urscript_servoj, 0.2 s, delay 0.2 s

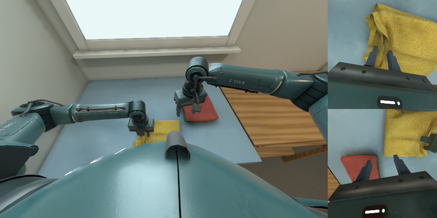R joints 82 28 -88 108 -97 90 60, 403 -66 170, -1 0 -100, -33 94 1, 61. L joints 56 40 -87 116 58 -85 80, 344 129 33, 0 0 -100, 6 -100 0, 30. Torso joints 444. Base. Head 5 52. Camera 104 7 565, 61 5 -79, 9 -100 0
servoj([1.4303, 0.4920, -1.5418, 1.8808, -1.6935, 1.5699, 1.0514]) # right
rq_move(114) # right
servoj([0.9788, 0.6999, -1.5185, 2.0220, 1.0154, -1.4767, 1.4020]) # left
rq_move(186) # left
set_torso([0.444])
set_base([0.000, 0.000, 0.0000])
set_head([0.0884, 0.9066])

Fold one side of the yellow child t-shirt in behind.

servoj([0.9772, 0.7151, -1.5173, 2.0288, 1.0159, -1.4721, 1.3940]) # left
rq_move(207) # left
